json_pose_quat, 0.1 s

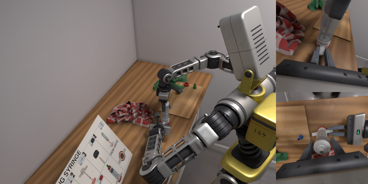R 441 88 131, 0 -1 -100, -53 85 -1, 56. L 415 129 25, 45 -72 -53, -85 -53 0, 17. Base. Camera -256 816 1036, 62 -48 -62, -66 -75 -8
{"right": {"position": [0.441, 0.088, 0.131], "rotation": [0.000, 0.277, -0.961, 0.003], "gripper": 0.056}, "left": {"position": [0.415, 0.129, 0.025], "rotation": [0.235, 0.764, -0.425, 0.425], "gripper": 0.017}, "base": [0.000, 0.000, 0.000]}

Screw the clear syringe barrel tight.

{"right": {"rotation": [0.003, 0.473, -0.881, 0.003]}, "left": {"position": [0.416, 0.129, 0.025], "rotation": [0.236, 0.765, -0.425, 0.423], "gripper": 0.000}}
